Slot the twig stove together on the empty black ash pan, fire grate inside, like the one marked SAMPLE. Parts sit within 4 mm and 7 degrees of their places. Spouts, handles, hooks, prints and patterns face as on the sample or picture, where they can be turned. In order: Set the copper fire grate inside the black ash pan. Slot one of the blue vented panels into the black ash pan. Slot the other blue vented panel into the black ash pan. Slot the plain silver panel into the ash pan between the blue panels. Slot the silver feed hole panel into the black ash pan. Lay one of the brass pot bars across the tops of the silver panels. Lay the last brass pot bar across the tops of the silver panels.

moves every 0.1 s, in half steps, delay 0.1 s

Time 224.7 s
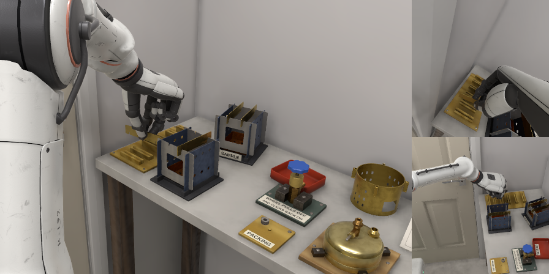C526 R473610480493599514557492581000t521557676i534573678m509575678r486560582l469558575e465524340

R521454484502464501500t502519493i497490496m499492495r499501498
R521462484502464501500t502519493i497489496m499491495
R522470487502464501500t502520493m499490495
R523472485502464501500t502521492i497488495
R521476484500464500500r500501499
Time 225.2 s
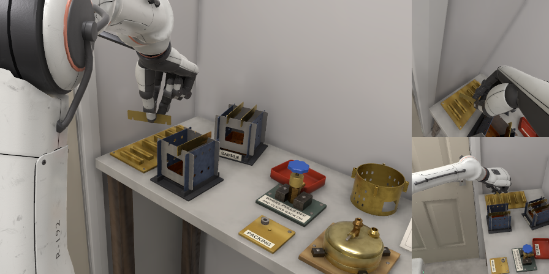C526 R479600477489599512527492596000t521558676i534574678m508576678r485561580l469559573e468522335

R522478487502466501500
R522480487500466503500
R523482485500464503500
R520482485502464501500
R520482485500464500500
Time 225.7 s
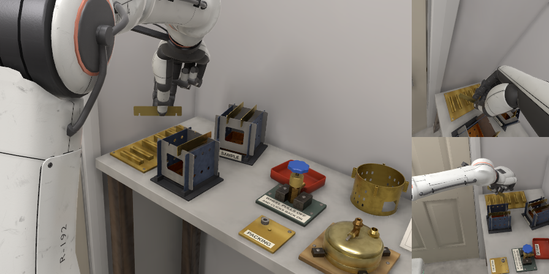C526 R484594473486599508494491599000t521558676i534573678m508576678r486561580l469559572e472523337

R521484484500464500500
R523484485500464503500
R521486484500466503500
R521488484500466500500
R521492484498464499500
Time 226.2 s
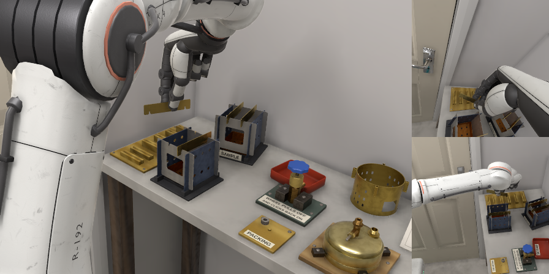C526 R489590469484599504462490592000t521558676i534573678m508576678r486561580l469559572e478526344

R521496484497464500500
R521504484499466502500
R520512485499466502500
R519524487497470500500
R515538489497476500500
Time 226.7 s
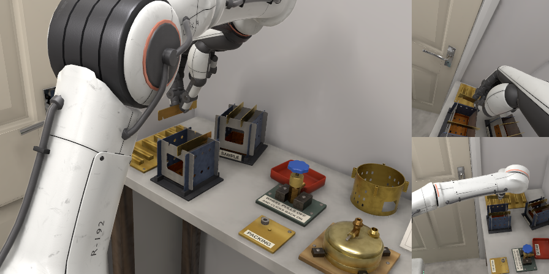C526 R495591466484599499434490575000t521558676i534573678m508576678r486561580l469559572e485532354

R508540491497484500500
R504534493
R501518496
Rt502514495i497491497m500492496
R500498497500500500500
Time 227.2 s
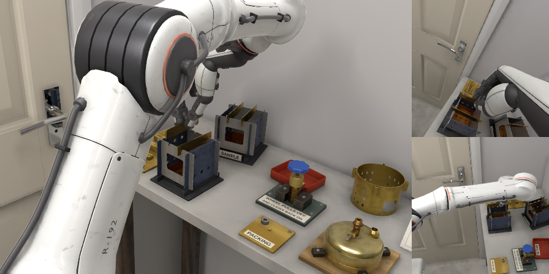C526 R496599465484599496427491568000t521558676i534573678m508576678r486561580l469559572e487534356

hold
hold
R501502496500504500500
R501506496497506500500
R501506496497506500500
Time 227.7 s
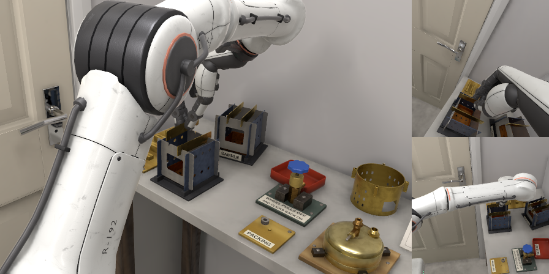C526 R496600464484599496428491569000t521557677i534573678m509575678r486561580l469559572e487534356

R501506498498506499500
R501502496
R500500497
hold
hold
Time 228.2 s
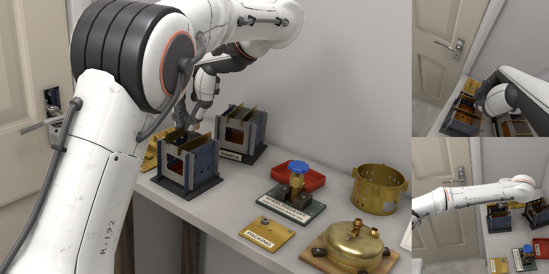C526 R497601464485599496431492572000t521557677i534573678m509575678r486561580l469559572e486533355

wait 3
R500500497499500502500
R500502497
R501506498499500502500
R501508498
R501508498
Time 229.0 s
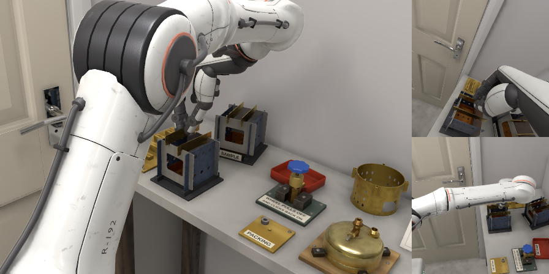C526 R497603464484598494431493572000t521557677i534573678m509575678r486561580l469559572e487534356

R500508497
R500508497
R500506497
R500502497
hold
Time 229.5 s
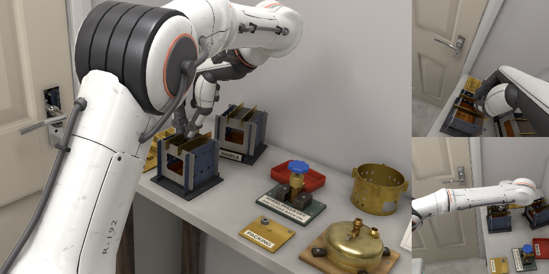C526 R496605464483598494431492572000t521557677i534573678m509575678r486561580l469559572e487534356

hold
Rt501508497i499496498m499496498
R500496497t500501500i500499500m500499500
R500492497t500499500i500501500m500501500
R500490497t500499500i500502500m500502500
Rt500498500i500503500m500503500
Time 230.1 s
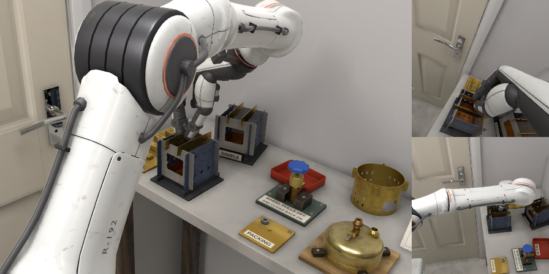C526 R496605464484598494431492572000t521555677i534574679m509577678r486561580l469559572e487534356

Rt500498500i500503500m500503500
Rt500495500i500507500m500504500r500497504l501498504
Rt500498500i500505500r500496505
Rr500497509l501498508
R501494498t501499500i500502500m500502500r500499505l501499506
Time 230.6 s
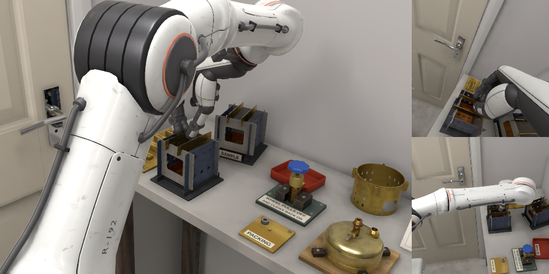C526 R496604464484598494431492572009t521551677i534581678m509581678r486558584l469557576e487534356

R500480497t501493500i500507500m500507500r500500504
R500464497t500488500i500512500m500512500r500500503l500500502
R502440494t500484500i499515500m500516500r500500503l500500503
R505424488t500483500i499517500m500517500r500500503
R514418470t500486500i500514500m500514500r500500503l501500502
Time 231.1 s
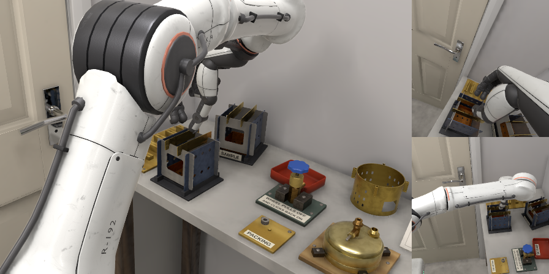C526 R497595464484598495431492572037t521537677i534595678m509596678r486557591l469556583e486533355

R526424454t500491500l501499501
R533440444
R533456444
R524470455
R516480469
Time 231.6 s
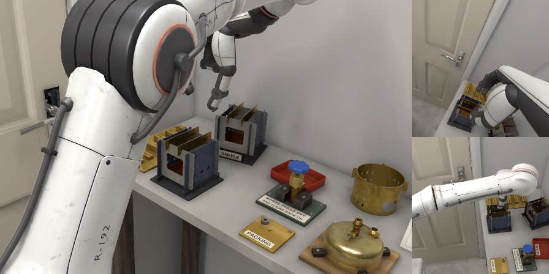C526 R504578452484599496431492572060t521526677i534607678m509607678r486557593l470555584e486529347

R507492482
hold
hold
hold
hold
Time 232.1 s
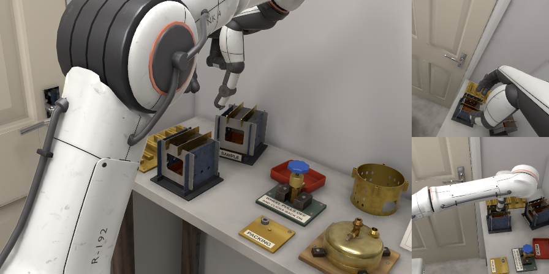C526 R505577449484598495431492572060t521526677i534607678m509607678r486557593l470555584e487529347

hold
hold
hold
hold
hold
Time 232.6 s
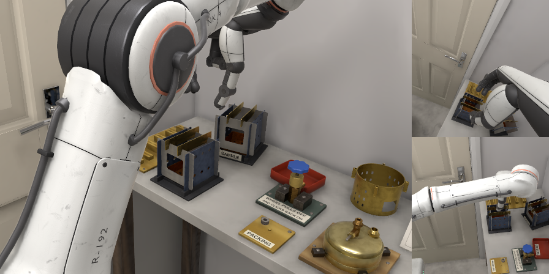C526 R505577449484598494431493572060t521526677i534607678m509607678r486557593l470555584e487529347

hold
hold
hold
hold
hold
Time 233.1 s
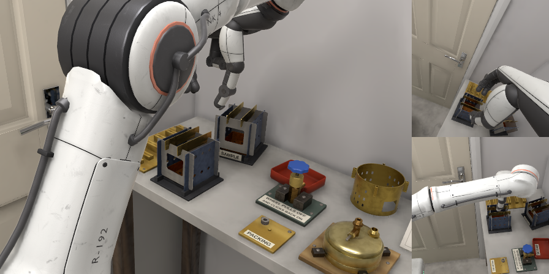C526 R505577449484598494431493572060t521526677i534607678m509607678r486557593l470555584e487529347

done
